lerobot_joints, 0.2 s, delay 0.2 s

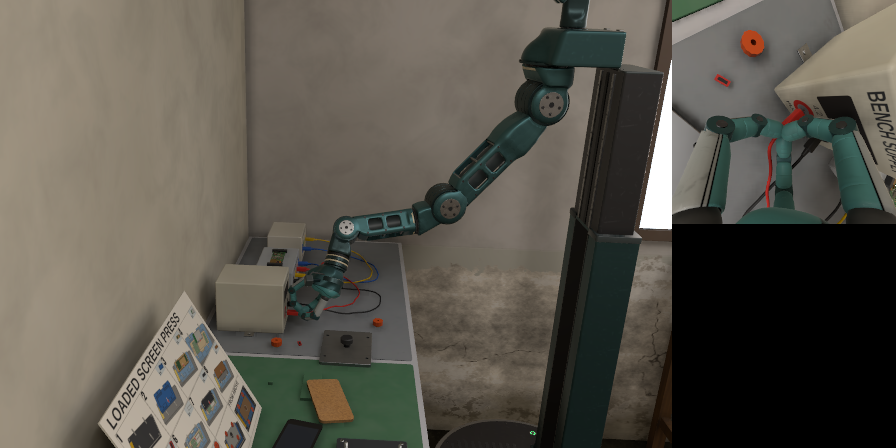R joints -12 35 48 35 -65 52, 659 163 43, 59 1 -81, 38 -89 26, 0, tips 0 -10 137, 5 3 134, -9 5 137. Torso joints 723. Base. Camera 489 1625 791, 5 -94 -33, -100 -6 3
{"j1.pos": -11.8, "j2.pos": 35.0, "j3.pos": 47.5, "j4.pos": 35.5, "j5.pos": -64.9, "j6.pos": 52.2, "grip.pos": 0, "thumb_x.pos": 0.0, "thumb_y.pos": -9.5, "thumb_z.pos": 136.6, "index_x.pos": 5.1, "index_y.pos": 3.0, "index_z.pos": 133.7, "middle_x.pos": -8.8, "middle_y.pos": 5.1, "middle_z.pos": 136.8, "t1.pos": 722.8, "forward.pos": 0.0, "left.pos": 0.0, "turn_left.pos": 0.0}

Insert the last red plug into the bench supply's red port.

{"j1.pos": -11.5, "j2.pos": 37.3, "j3.pos": 42.2, "j4.pos": 36.8, "j5.pos": -61.0, "j6.pos": 48.8, "grip.pos": 11, "thumb_x.pos": 0.0, "thumb_y.pos": 11.3, "thumb_z.pos": 118.7, "index_x.pos": -16.1, "index_y.pos": -9.2, "index_z.pos": 111.8, "middle_x.pos": 17.1, "middle_y.pos": -9.9, "middle_z.pos": 109.0, "t1.pos": 722.8, "forward.pos": 0.0, "left.pos": 0.0, "turn_left.pos": 0.0}
